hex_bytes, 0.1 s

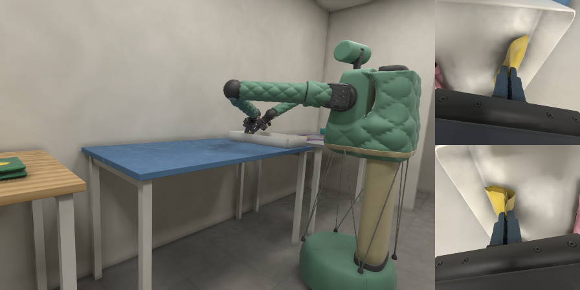R 309 170 2071, -62 74 27, 53 64 -55, 3. L 244 168 2007, -20 73 66, -53 -65 55, 3. Base. Camera 1040, 1 14 99, 100 -4 0

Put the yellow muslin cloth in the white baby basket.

7FD8437FD7F3803802FFE7FE7BF800810807800FFF800800800
